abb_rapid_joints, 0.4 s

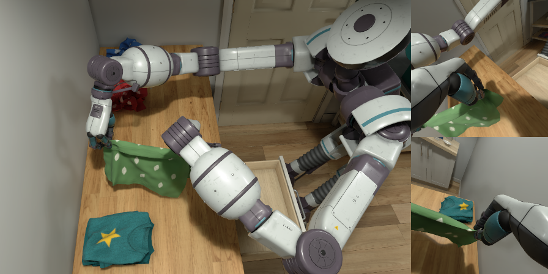R joints 108 14 -49 56 74 -82 -27, 944 5 1102, 0 -1 -100, 49 87 -1, 0, tips 22 43 153, 31 61 155, 5 63 154. L joints 114 43 -71 100 116 -80 -47, 668 78 1103, 0 -1 -100, 24 97 -1, 0, tips 25 -53 151, 30 -73 153, 7 -62 155. Torso joints 424. Base. Camera 801 720 2019, -17 -59 -79, -98 20 5
T_ROB_R: MoveAbsJ [107.7,13.5,-48.8,56.3,74.4,-81.7,-26.6], vmax, fine, tool0;
T_ROB_R: g_MoveTo 0.0;
T_ROB_R: Set_thumb [21.6,42.7,153.2];
T_ROB_R: Set_index [30.6,61.2,154.5];
T_ROB_R: Set_middle [4.8,62.8,154.4];
T_ROB_L: MoveAbsJ [113.6,43.3,-71.3,99.5,116.1,-80.0,-46.8], vmax, fine, tool0;
T_ROB_L: g_MoveTo 0.0;
T_ROB_L: Set_thumb [24.7,-52.7,151.4];
T_ROB_L: Set_index [30.1,-73.1,152.7];
T_ROB_L: Set_middle [7.3,-61.7,155.0];
Set_torso [424.0];
Set_base [0.0,0.0,0.0];

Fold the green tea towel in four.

T_ROB_R: MoveAbsJ [102.4,18.7,-48.1,61.8,74.9,-80.3,-28.1], vmax, fine, tool0;
T_ROB_R: Set_thumb [26.1,78.8,138.2];
T_ROB_R: Set_index [27.8,37.0,142.7];
T_ROB_R: Set_middle [6.3,51.7,147.9];
T_ROB_L: MoveAbsJ [110.7,40.3,-73.9,101.8,111.7,-74.8,-44.1], vmax, fine, tool0;
T_ROB_L: Set_thumb [25.5,-79.5,138.9];
T_ROB_L: Set_index [29.3,-58.8,147.2];
T_ROB_L: Set_middle [7.1,-48.9,148.0];
Set_base [0.1,-0.2,0.0];
